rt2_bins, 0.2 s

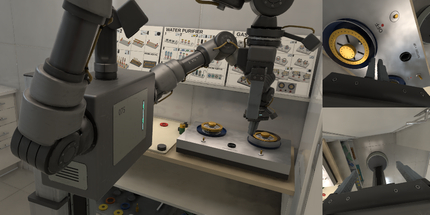R 451 -76 479, 0 0 -100, 0 -100 0, 110. L 468 644 149, -11 13 -99, -79 -62 0, 8. Base. Camera 446 -652 631, -31 90 -30, 94 34 5

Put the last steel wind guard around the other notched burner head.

0 128 128 128 128 128 128 0 100 121 131 126 126 150 225 128 128 128
